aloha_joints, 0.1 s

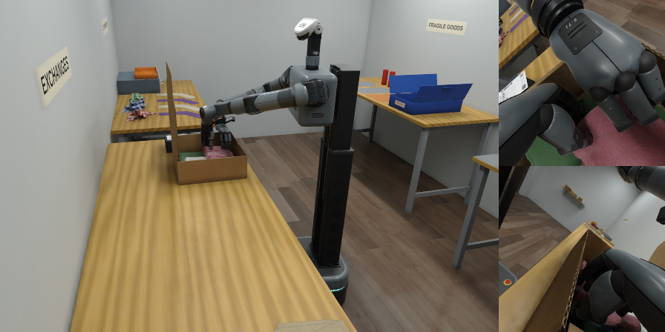R joints 18 64 -32 97 121 -71 -88, 446 -231 71, -5 31 -95, -14 94 31, 27, tips 17 25 123, 25 68 125, 6 68 125, -14 68 121. L joints 81 -9 -87 40 93 -55 -17, 540 -216 74, -6 31 -95, -16 94 31, 21, tips 17 -30 124, 25 -67 124, 6 -67 125, -14 -62 121. Torso joints 722. Base. Camera 540 1792 860, -10 -91 -41, -99 10 1
[1.415, -0.160, -1.519, 0.703, 1.617, -0.954, -0.303, 0.21, 0.017, -0.030, 0.124, 0.025, -0.067, 0.124, 0.006, -0.067, 0.125, -0.014, -0.062, 0.121, 0.317, 1.115, -0.565, 1.687, 2.104, -1.241, -1.538, 0.28, 0.017, 0.025, 0.123, 0.025, 0.068, 0.125, 0.006, 0.068, 0.125, -0.014, 0.068, 0.121, 0.722, 0.000, 0.000, 0.000]

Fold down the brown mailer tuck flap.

[1.421, -0.156, -1.510, 0.712, 1.619, -0.956, -0.299, 0.21, 0.017, -0.030, 0.124, 0.025, -0.067, 0.124, 0.006, -0.067, 0.125, -0.014, -0.062, 0.121, 0.316, 1.127, -0.555, 1.693, 2.114, -1.249, -1.535, 0.28, 0.017, 0.024, 0.123, 0.025, 0.068, 0.125, 0.006, 0.068, 0.125, -0.015, 0.068, 0.121, 0.722, 0.000, 0.000, 0.000]
